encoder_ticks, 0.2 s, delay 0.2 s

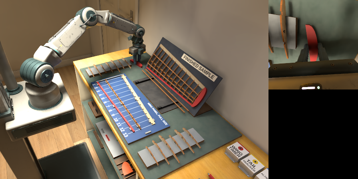R joints -33 63 -31 64 32 61 78, 688 201 32, 0 0 -100, 97 23 0, 25. Torso joints 538. Base. Camera 66 -926 801, 37 69 -62, 89 -46 2
1672,2760,1693,2776,2407,2745,2930,25,538,0,0,2048

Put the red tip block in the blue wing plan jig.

1668,2707,1678,2808,2396,2769,2945,0,538,0,0,2048
